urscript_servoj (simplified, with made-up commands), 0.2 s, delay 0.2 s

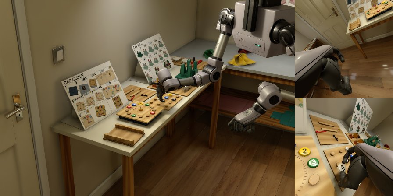R joints 13 -1 81 -35 -110 110, 418 -367 65, -1 0 -100, -46 -89 0, 13, tips 15 26 109, 22 63 110, 5 45 64, -12 43 58, -28 40 52. L joints -9 39 127 45 -73 -7, 420 330 173, 0 0 -100, -87 50 0, 28, tips 16 -17 109, 24 -76 110, 5 -43 74, -11 -40 66, -27 -38 59. Torso joints 619. Base. Camera 1546 1363 1037, -47 -78 -42, -86 51 0
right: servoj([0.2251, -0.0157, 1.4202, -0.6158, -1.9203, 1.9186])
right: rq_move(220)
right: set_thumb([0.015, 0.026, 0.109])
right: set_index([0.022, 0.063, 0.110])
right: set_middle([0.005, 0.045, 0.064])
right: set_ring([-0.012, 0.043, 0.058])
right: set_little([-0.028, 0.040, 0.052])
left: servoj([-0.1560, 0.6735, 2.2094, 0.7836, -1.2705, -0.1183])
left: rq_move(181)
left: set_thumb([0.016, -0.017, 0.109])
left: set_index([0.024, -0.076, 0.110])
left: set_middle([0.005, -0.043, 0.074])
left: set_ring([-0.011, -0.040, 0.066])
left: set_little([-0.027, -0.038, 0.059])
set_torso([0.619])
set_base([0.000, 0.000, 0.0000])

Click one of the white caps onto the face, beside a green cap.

right: servoj([0.4771, -0.0501, 1.0008, -0.5636, -1.8774, 2.1871])
right: rq_move(255)
right: set_thumb([0.016, 0.036, 0.105])
right: set_index([0.022, 0.055, 0.106])
right: set_middle([0.005, 0.045, 0.063])
right: set_ring([-0.012, 0.042, 0.057])
right: set_little([-0.027, 0.040, 0.052])
left: servoj([-0.1607, 0.6780, 2.2110, 0.7874, -1.2666, -0.1154])
left: rq_move(182)
left: set_thumb([0.016, -0.018, 0.108])
left: set_ring([-0.012, -0.040, 0.066])
